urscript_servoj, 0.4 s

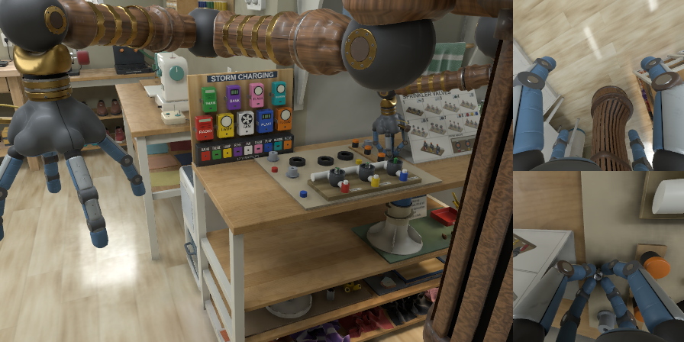R joints 82 73 -105 88 61 -82 -13, 555 -688 34, -8 -21 -97, 89 42 -16, 20, tips 0 -20 179, 21 0 179, 0 20 179, -21 0 179. L joints -5 88 84 123 -92 -96 61, 376 623 327, -1 0 -100, 100 -1 -1, 195, tips 0 110 179, 110 0 179, 0 -110 179, -110 0 179. Torso joints 376. Camera -231 768 639, 68 -60 -41, -66 -75 0
servoj([1.4357, 1.2678, -1.8288, 1.5285, 1.0680, -1.4289, -0.2349]) # right
rq_move(228) # right
set_thumb([0.000, -0.020, 0.179]) # right
set_index([0.021, 0.000, 0.179]) # right
set_middle([0.000, 0.020, 0.179]) # right
set_ring([-0.021, 0.000, 0.179]) # right
servoj([-0.0852, 1.5402, 1.4624, 2.1473, -1.6061, -1.6783, 1.0664]) # left
rq_move(0) # left
set_thumb([0.000, 0.110, 0.179]) # left
set_index([0.110, 0.000, 0.179]) # left
set_middle([0.000, -0.110, 0.179]) # left
set_ring([-0.110, 0.000, 0.179]) # left
set_torso([0.376])

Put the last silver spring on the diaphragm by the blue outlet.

servoj([1.4363, 1.2615, -1.8327, 1.5225, 1.0608, -1.4218, -0.2367]) # right
rq_move(255) # right
set_thumb([0.000, -0.017, 0.179]) # right
set_index([0.014, 0.000, 0.179]) # right
set_middle([0.000, 0.016, 0.179]) # right
set_ring([-0.017, 0.000, 0.179]) # right
servoj([-0.0866, 1.5403, 1.4617, 2.1483, -1.6065, -1.6782, 1.0668]) # left
